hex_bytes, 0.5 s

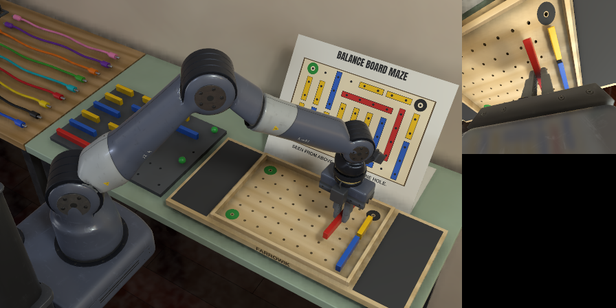R 231 1034 902, -2 100 0, 79 1 -62, 11. Base. Camera 1130, -1 68 73, 100 2 0

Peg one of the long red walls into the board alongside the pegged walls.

7F589E8457F780D72FFFF800800800
